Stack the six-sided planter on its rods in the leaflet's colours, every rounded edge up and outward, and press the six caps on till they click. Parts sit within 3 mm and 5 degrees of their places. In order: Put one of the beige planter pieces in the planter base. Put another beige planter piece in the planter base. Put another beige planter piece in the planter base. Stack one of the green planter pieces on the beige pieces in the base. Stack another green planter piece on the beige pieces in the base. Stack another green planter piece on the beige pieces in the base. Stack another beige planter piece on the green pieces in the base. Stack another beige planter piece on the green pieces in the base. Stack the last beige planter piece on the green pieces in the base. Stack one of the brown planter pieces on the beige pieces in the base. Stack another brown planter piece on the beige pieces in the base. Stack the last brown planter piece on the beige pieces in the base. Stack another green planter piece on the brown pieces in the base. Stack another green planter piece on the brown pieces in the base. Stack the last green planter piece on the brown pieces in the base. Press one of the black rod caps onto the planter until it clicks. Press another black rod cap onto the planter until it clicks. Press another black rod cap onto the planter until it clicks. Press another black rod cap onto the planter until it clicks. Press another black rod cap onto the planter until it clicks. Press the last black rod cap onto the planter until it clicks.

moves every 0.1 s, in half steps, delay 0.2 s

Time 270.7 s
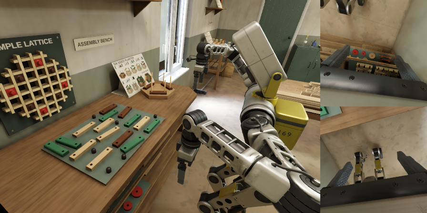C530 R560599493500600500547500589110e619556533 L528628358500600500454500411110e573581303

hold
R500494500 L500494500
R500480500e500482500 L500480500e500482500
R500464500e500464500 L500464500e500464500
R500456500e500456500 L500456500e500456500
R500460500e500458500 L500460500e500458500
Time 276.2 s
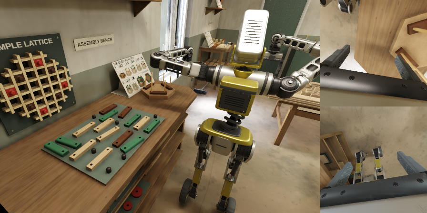C530 R685588537500600500589500454110e725545478 L550617568500600500411500546110e495570523

B453500500
B446500500
B440500500
B437500500
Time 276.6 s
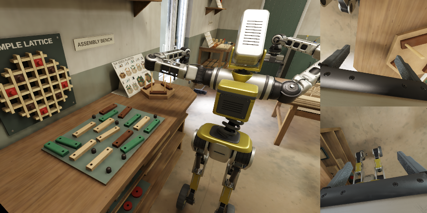C530 R677588521500600500589500454110e718545465 L542617552500600500411500546110e488570509

B436500500
B438500500
B442500500
B449500500
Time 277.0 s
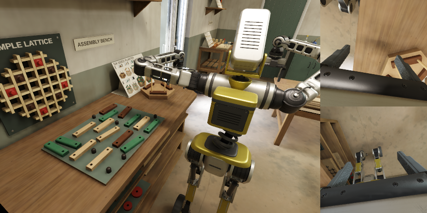C530 R664588496500600500589500454110e705545440 L529617527500600500411500546110e475570485

B456500500
B466500500
B477500500
B488500500
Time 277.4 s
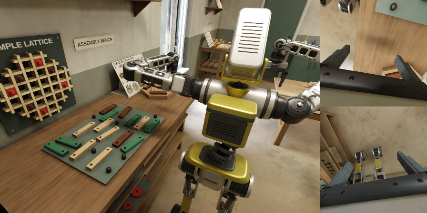C530 R654588476500600500589500454110e695545419 L519617507500600500411500546110e464570464

hold
hold
hold
hold
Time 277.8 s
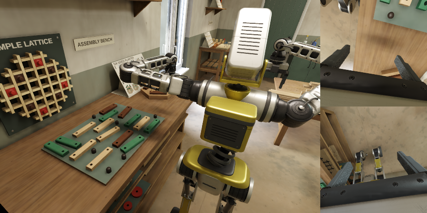C530 R652588472500600500589500454110e692545413 L517617503500600500411500546110e461570458

hold
hold
hold
E509499
E532498
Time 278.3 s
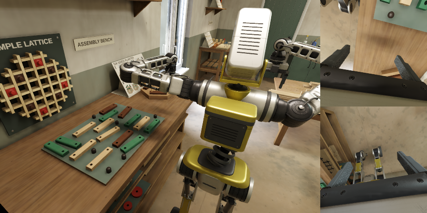C530 R652588472500600500589500454110e692545414 L517617504500600500411500546110e461570458

E564495
E597493
E623490
E637489
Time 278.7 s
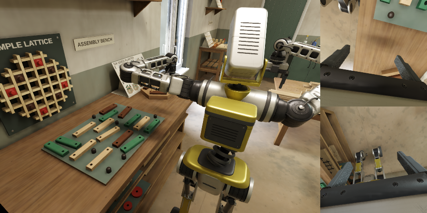C530 R652588472500600500589500454110e692545414 L517617503500600500411500546110e461570458

E636489
E622491
E596493
E561496
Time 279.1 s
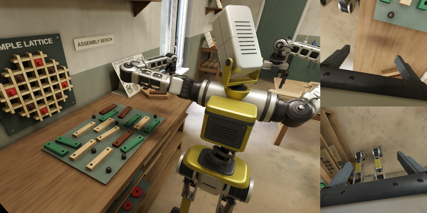C530 R652588472500600500589500454110e692545414 L517617503500600500411500546110e461570458

hold
hold
hold
hold
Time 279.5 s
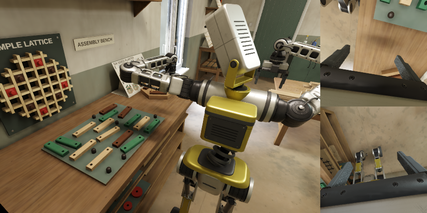C530 R652588472500600500589500454110e692545414 L517617503500600500411500546110e461570458

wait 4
L504498501
L509496502501500498500
L513492503500500497500
L516490502500498497500
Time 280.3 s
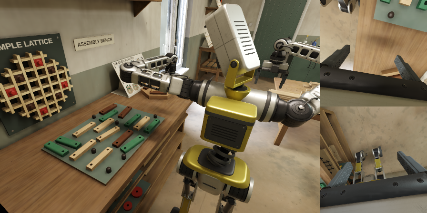C530 R652588472500600500589500454110e692545414 L517617503500600500411500546110e462570458

L520488503499498494500e505502517
L527484504501500493500e507502521
L530482504501498493500e507504523
L534480502499498492500e509506527
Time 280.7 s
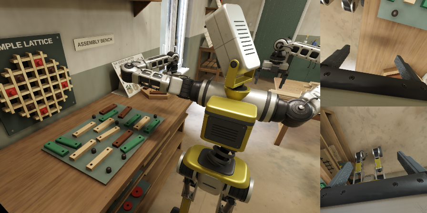C530 R652588472500600500589500454110e692545414 L521615504503600500411502545110e462571462

L537478501497498490500e508508529
L541474500497498488500e511516534
L545472498497498485500e513520536
L546470493495498483500e515518535
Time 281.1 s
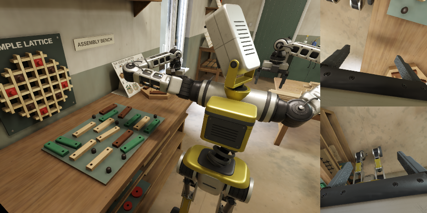C530 R652588472500600500589500454110e692545414 L528610505509600500411508544110e464573468

L547466489495498483500e517520537
L547464486492498481500
L545462485491496480500
Re499500502 L542458482487496477500e523534539
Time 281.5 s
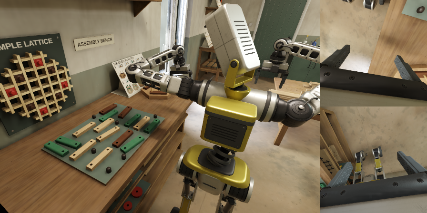C530 R652588472500600500589500454110e692545414 L538604503521598497411520542110e467577476

L539456477486498476500e526542538
L530456475483496473500e528546532
L524450473481496472500e528546530
L515452471478496473500e529554528
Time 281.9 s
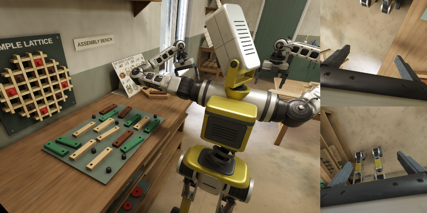C530 R652588472500600500589500454110e692545414 L548595499537592489415538537110e472585484

L507452472477496471500e531556525
L497454472475500470500e532562521
L486456466478506467500e534562515
L477462451486518466500e538566510
